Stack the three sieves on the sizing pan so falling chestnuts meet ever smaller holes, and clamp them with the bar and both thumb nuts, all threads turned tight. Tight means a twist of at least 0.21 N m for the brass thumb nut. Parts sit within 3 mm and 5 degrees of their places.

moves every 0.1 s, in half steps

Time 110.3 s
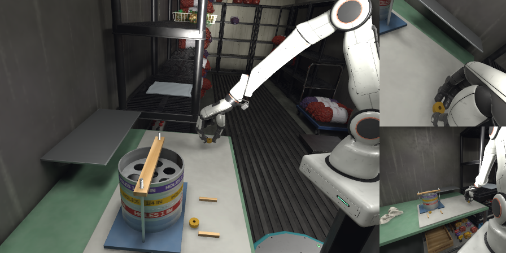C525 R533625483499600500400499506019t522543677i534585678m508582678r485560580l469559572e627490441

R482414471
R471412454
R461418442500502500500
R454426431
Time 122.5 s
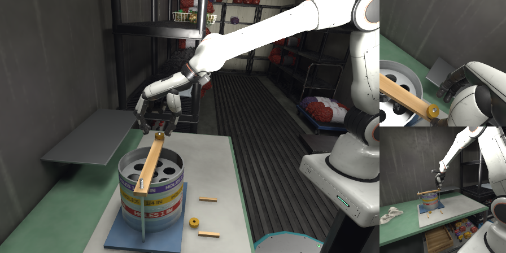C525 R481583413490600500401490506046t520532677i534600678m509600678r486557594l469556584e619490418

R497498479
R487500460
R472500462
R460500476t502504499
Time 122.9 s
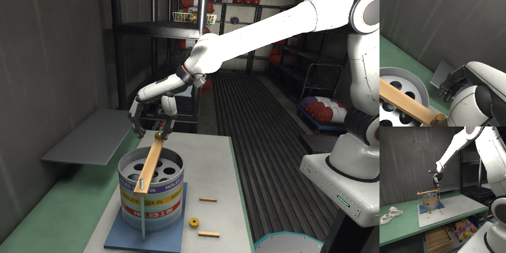C525 R477583406491600500401491506050t521528677i534600678m509600678r486557594l469556584e616492416

R455498503
R459498528t500507499
R479498545
R502498552t495503499
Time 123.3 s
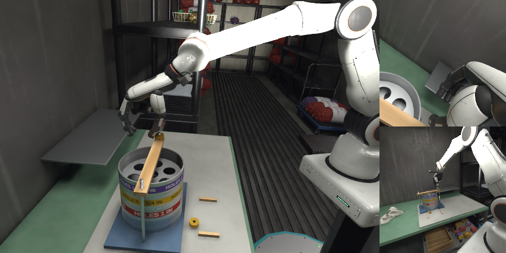C525 R470583411491600500401491506040t525538676i534600678m509600678r486557594l469556584e609496417

R530498542t493499500
R548500524t494496500
R555498500t495491502
R551498484t500489502
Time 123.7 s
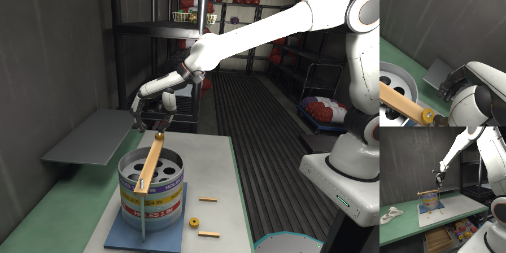C525 R479583415490599500401490506040t517538676i534600678m509600678r486557594l469556584e616492418

R533502484t502490502
Rt503495501
Rt502500500
Rt502502500
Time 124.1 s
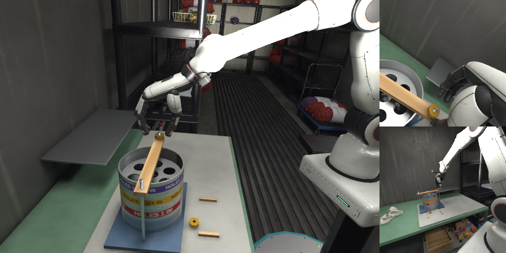C525 R481583413490600500401490506047t520531677i534600678m509600678r486557594l469556584e619490418

R502492501
R503470500500504500500
R507448498500508500500
R517450493502518501500
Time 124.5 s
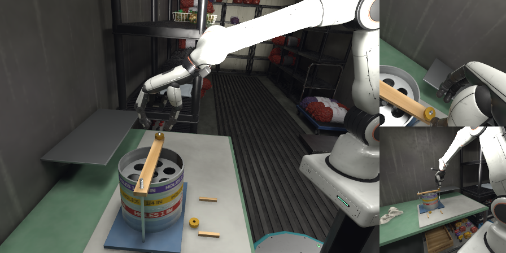C525 R482576413490600500401490510045t521533677i534600678m509600678r486557594l469556584e621490417

R526468488502528501500
R533488481502532501500
R537496479502534504500
R544506477502536504500
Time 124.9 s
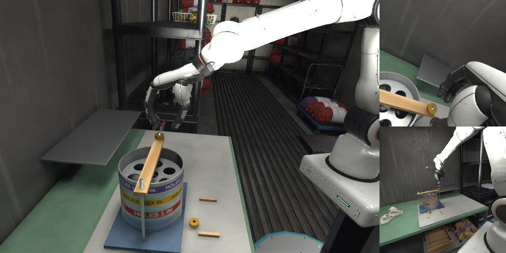C525 R489574409488599503407488534045t521533677i534600678m509600678r486557594l469556584e627487415

R548512475505536504500
R548518473505538504500
R549522471505538504500
R550526470506538502500
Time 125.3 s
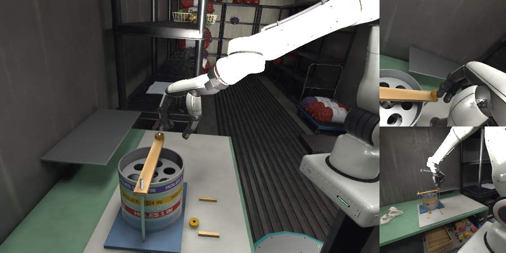C525 R499578403485599508421483559045t521533677i534600678m509600678r486557594l469556584e631486411

R550528470506536502500
R549532468506536502500
R549536468506538502500m500501500
R547540464507538501500
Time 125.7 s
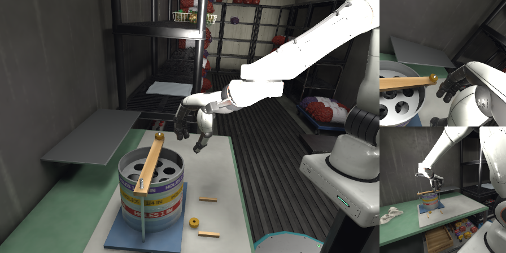C525 R509585396485598516442478578045t521533677i534600678m509600678r486557594l469556584e628488405

R546542463507536501500
R544546462506538500500
R540552460504538498500
R532560457503538497500
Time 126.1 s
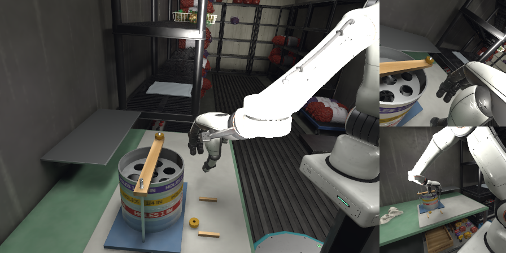C525 R518595388489597523466474590046t521533677i534600678m509600678r486557594l469556584e620493395

R525566453500538497500t500499500i499501500
R512576450491536495500
R499586449483532496500i500501500
R484590451476528495500
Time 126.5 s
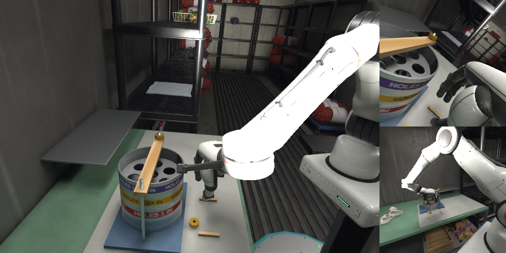C525 R519612376497598518490482598047t521532677i534601678m509600678r486557594l469556584e607505385

R476588458470524495500
R474576469473520498500
R480562480479518500500
R489536491486510501500
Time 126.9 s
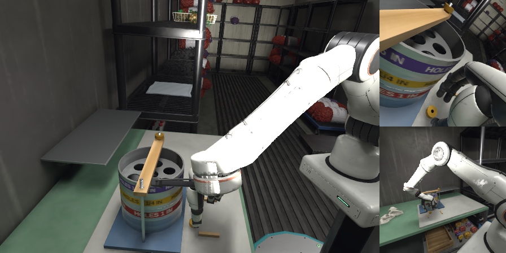C525 R514627369500600503505497600047t521532677i534601678m509600678r486557594l469556584e597516381

hold
hold
hold
R500516503
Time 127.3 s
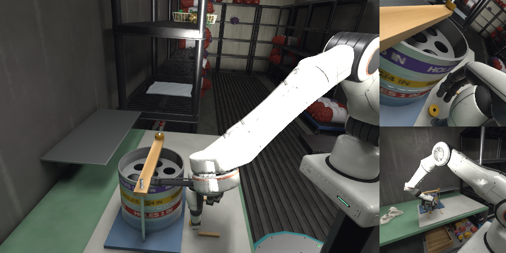C525 R514628368499600501505499600047t521532677i534601678m509600678r486557594l469556584e597516382

R500532503
R500536503
R500528503
R502516501
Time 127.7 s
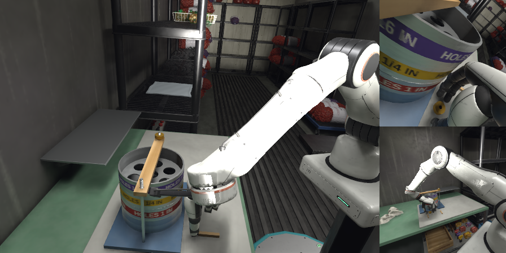C525 R514635369499600501505499600047t521532677i534601678m509600678r486557594l469556584e595519381

hold
hold
Rt500503500i500497500m500497500
Rt500505500i500495500m500494500
Rt500505500i500495500
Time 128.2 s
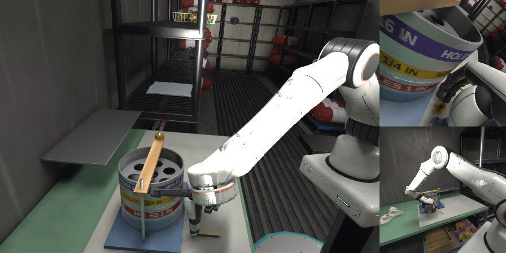C525 R514635368499600500505500600043t521533677i534598678m509597678r486557594l469556584e595519381

Rt500506500i500495500m500494500
Rt500506500i500495500m500494500
Rt500506500i500495500m500494500
Rt500507500i500495500m500494500
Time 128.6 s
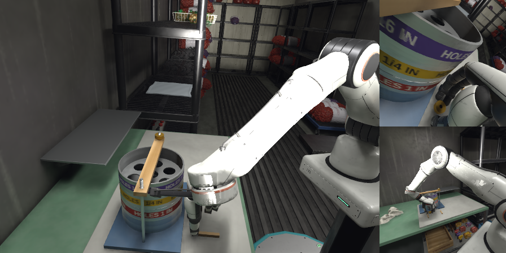C525 R514635368499600500505500600032t521538677i534592678m509590678r486557594l469556584e595519381

Rt500507499i500495500m500494499
Rt500508499i500495500m500494499
Rt500508499i500495500m500494500
Rt500502500i500494500m500501500
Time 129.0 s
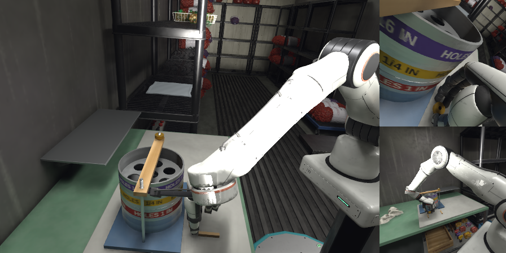C525 R514635368499600500505500600022t521542677i534586678m509584678r486557594l469556584e595519381

Rt501506498i499498499m500498499l501500500
Rt501513496i499496498m500495497r500500497l501500497
Rt502521494i498493497m500491496r500500496l501501496
R502498504t502521494i498491497r500500496
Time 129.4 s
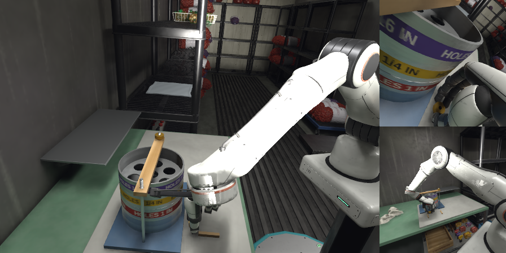C525 R514635368499600500505500600019t521544677i534586678m509584678r486557591l470556582e595519381

R502486504m499491496r500500496l501501496
R503470503r500500496
R502462501r500501496l501501497
R502466501t501519495r499501496l500501497
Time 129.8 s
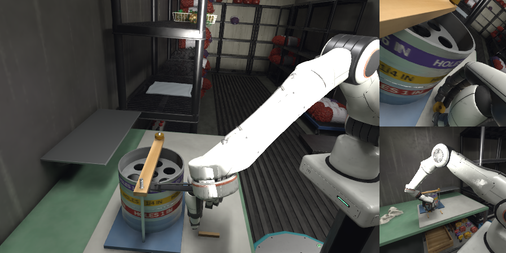C525 R514630369499600500505500600019t521545676i534586678m508584678r486557586l470557578e596517382

R502478501
Rr499501496l500501497
hold
Ri499490497r500501497l500501497
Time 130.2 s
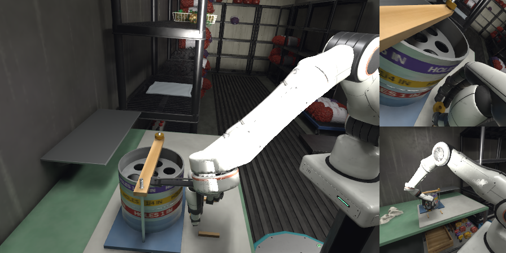C525 R514628369499600501505499600019t521545677i534586678m508584678r486558582l469559574e597516382

R502496504500498500500r500502498
R507484504500486500500
R514470505500472500500
R523456507500464500500
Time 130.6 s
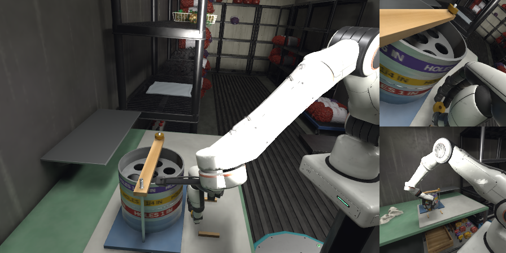C525 R515625369499600501494499600018t521545677i535585678m508584678r486560580l469559572e600512383

R530452508500464500500
R535450509500466500500
R535450509502464501500
R533450508502464501500r500501499
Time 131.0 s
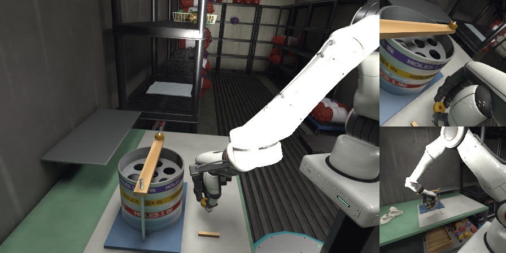C525 R522615370499600501467499594018t521545677i535585678m508584678r486560580l469559572e613499389

R532448506500464500500
R526450507501466498500
R520452504501466498500
R513454501500466500500
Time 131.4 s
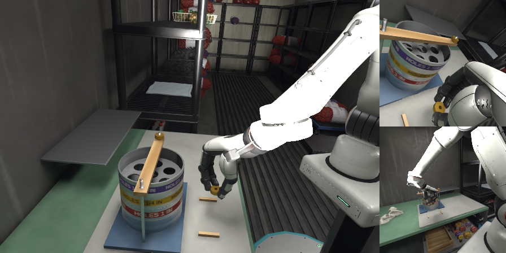C525 R528604371499600501442498582018t521545677i535585678m508584678r486561579l469559572e626490397

R508454499500466500500
R501456498500466500500
R494460495497466500500
R490462494498464499500
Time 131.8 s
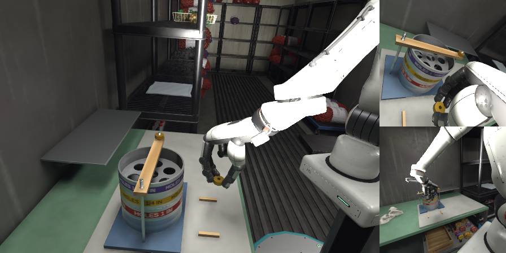C525 R528595370498600500423498564018t521545677i535585678m508584678r486561579l469559572e635486404

R485462493500464500500
R479466490499464502500
R475468489497464500500
R472470489498466499500
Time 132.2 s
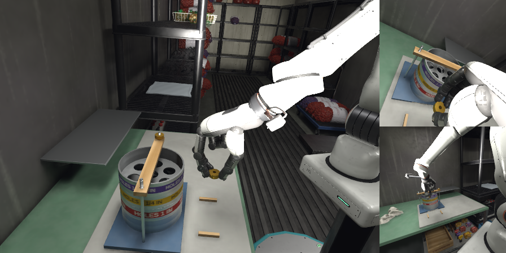C525 R523588368499600500408499540018t521545677i535585678m508584678r486561579l469559572e638485407

R469472487498466499500
R468474488497464500500
R465476488497464500500
R464478487497464500500
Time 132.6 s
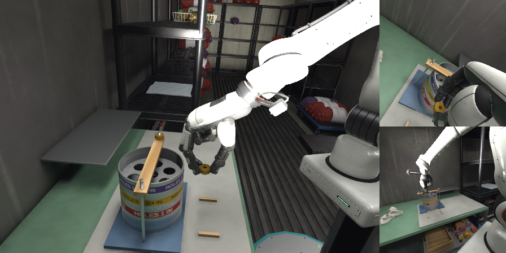C525 R516583364500600500401500514018t521545677i535585678m508584678r486561579l469559572e637485408

R461480484499466502500
R459480486497466503500
R459482486496464502500
R459486486497466500500
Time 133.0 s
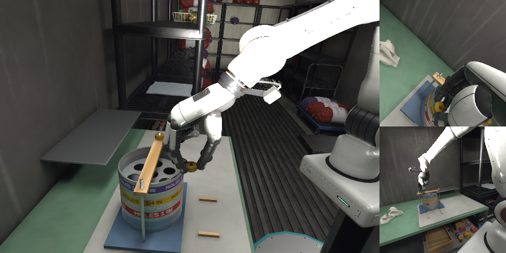C525 R507579361500600501401500486018t521545677i535585678m508584678r486561579l469559572e631486408

R458486487497466500500t500518495i497491497
R458488487497466500500
R459488486496466502500
R458490484496466502500
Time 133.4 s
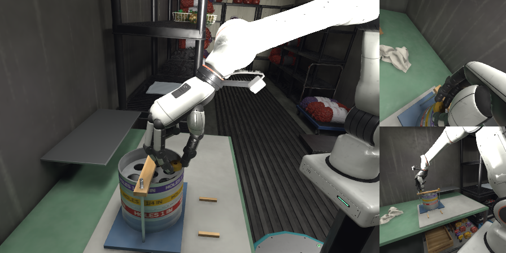C525 R498576357500600501408500461018t521545677i533585678m508584678r486561579l469559572e622490407

R458492484497466500500
R457494486497464500500
R459496486496464502500
R461498487496464502500
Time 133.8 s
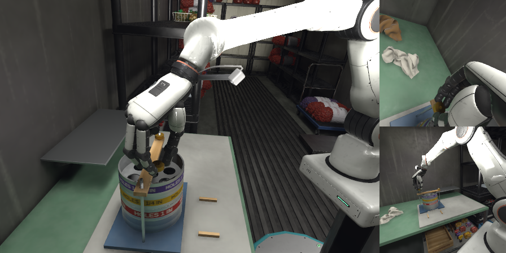C525 R488575354499600501422500437018t521545677i533585678m508584678r486561579l469559572e610496405

R464502487497466500500
R468510488497466500500
R475514492496470499500
R489508498496482499500
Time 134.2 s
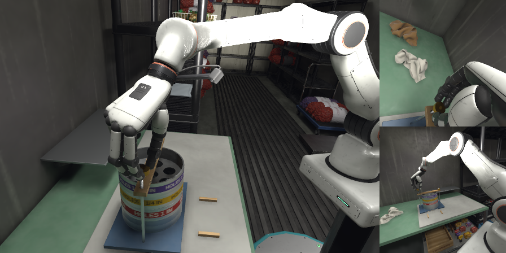C525 R480577351499600500441499419018t521545677i533585678m508584678r486561579l469559572e597506405

R497502500
hold
hold
R503504503
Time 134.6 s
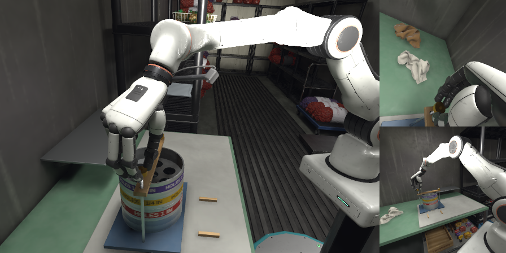C525 R480577351499600499443499418018t521545677i533585678m508584678r486561579l469559572e596507405

R503508503
R504508501
R504504501
R503504503
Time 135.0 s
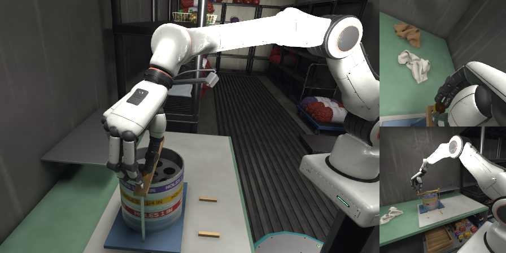C525 R480579351499600499443498418018t521545677i533585678m508584678r486561579l469559572e596507405

R500506503
R502508501
R502506501
hold
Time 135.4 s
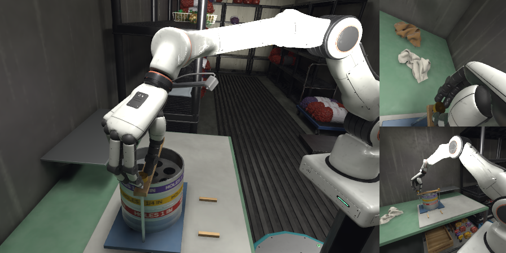C525 R480581351499600499443498418018t521545677i533585678m508584678r486561579l469559572e596508405

R503500503
hold
hold
R502502501
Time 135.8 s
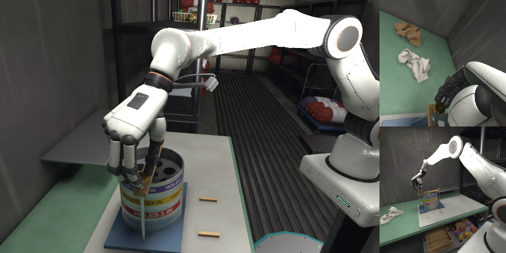C525 R480581351499600499443498418018t521545677i533585678m508584678r486561579l469559572e596507405

R502508501
R503512500
R502512501t500514496i499493497m500493497
R502506501t500505499i500498499m500498499
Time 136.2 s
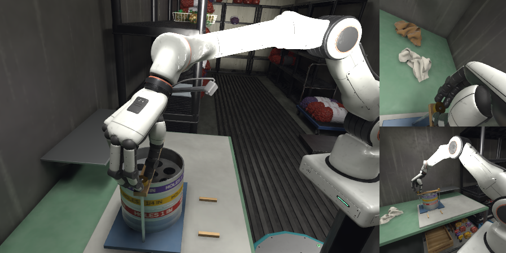C525 R480584351499600499443498418018t520544677i533585678m508584678r486561579l469559572e596508405

Rt500499500i500501500m500501500
Rt500499500i500502500
Rt500498500i499502500m500502500
Rt500498500i500502500m500502500
Rt500495500i500506500m500508500r500499502l500499502
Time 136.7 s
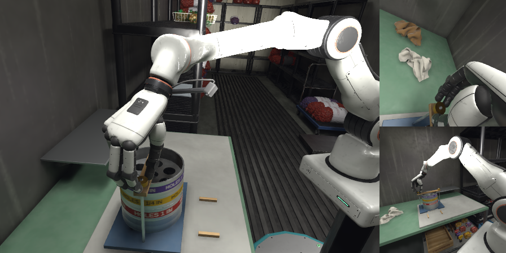C525 R480584351499600499443498418025t520541677i533588678m508587678r486561579l469559572e596508405

Rt501491500i500511500m500514500r500496504
Ri500510500r500498509l501497507
Rm501506500r500499506l501498505
Rt500499500r500500504l502497505
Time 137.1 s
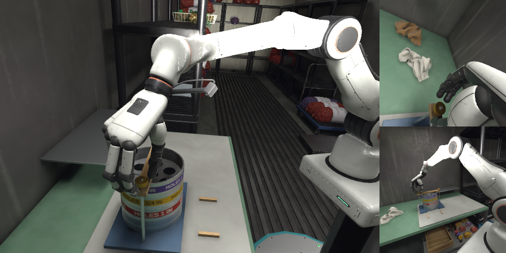C525 R480584351499600499443498418045t521533677i534599678m509600678r486558587l469556578e596508405

Rr500500503l501499506
hold
R496494505496498505500r500500503
R490490505492498506500r500500503
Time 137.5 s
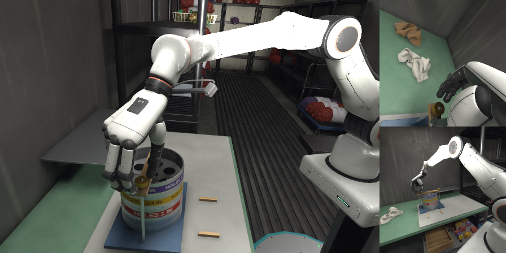C525 R479584351497600497443496418045t521533677i534599678m509600678r486558591l470555584e596508405

R488488505492500506500l500500501
R489490501493502505500r500500502
R494494500
R500498500499500502500
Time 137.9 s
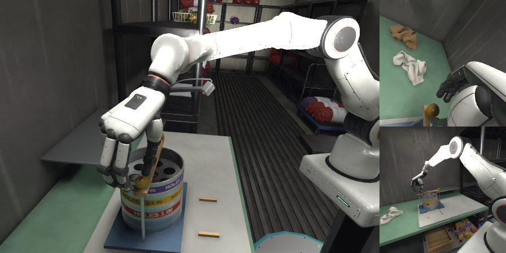C525 R477582351495600493443491418045t521533677i534599678m509600678r486557593l470555585e595508406

hold
hold
R517496483
R532496464
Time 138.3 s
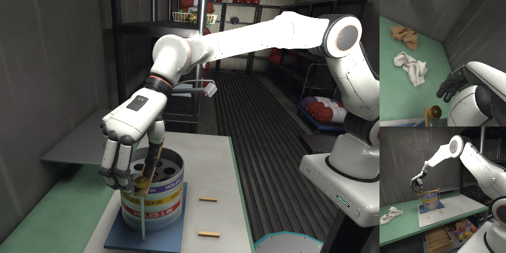C525 R479582349494600493443491418047t520531677i534599678m509600678r486557593l470555585e596507406

R522496453
R501498453t502504499
R473500464t501505499
R457500479
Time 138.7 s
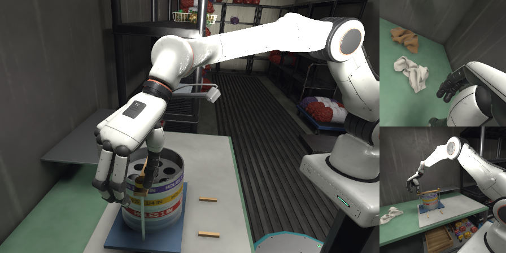C525 R477582340495600493443492418046t525532677i534599678m509600678r486557593l470555585e595509402

R455498503t497505499
R462498528t494503499
R483498547t495500500
R507500553t496497500
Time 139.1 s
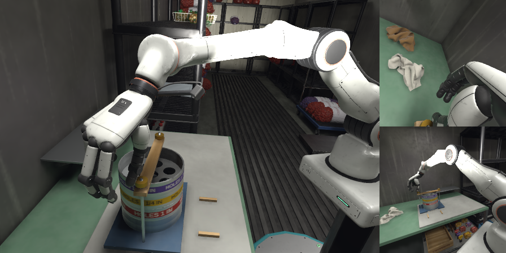C525 R471582345494600493443491418034t521544674i534599678m509600678r486557593l470555585e589515402

R527498548499500502500t496491502
R543498527t500489502
R547500498t503489502
R542504476t505491502
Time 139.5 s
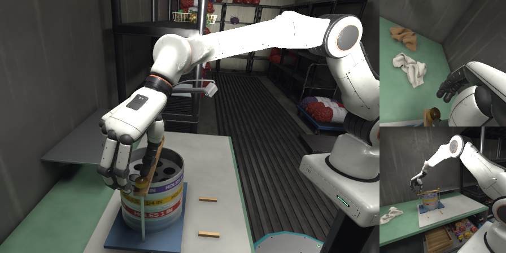C525 R479582348493600493443490418048t515531676i534599678m509600678r486557593l470555585e596507405

R524504460t507495501
R503502454t507500501
R476500463t504503500
R459498480t501506500
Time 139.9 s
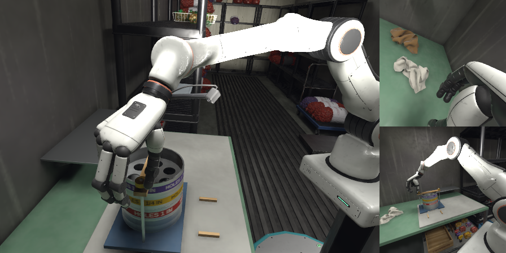C525 R477582340495600493443491418051t527527678i534599678m509600678r486557593l470555585e595509402

R455498506t499506499
R464498529t494506499
R482498548t492502499
R505498555t492497500
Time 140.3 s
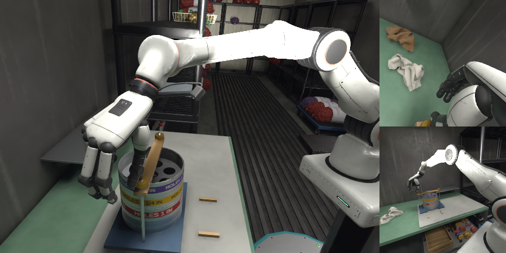C525 R471583344495600493443491418032t525546674i534599678m509600678r486557593l470555585e590515402

R527498548t492490501
R543498532t496484503
R548500502t501484503
R542504479t504488502
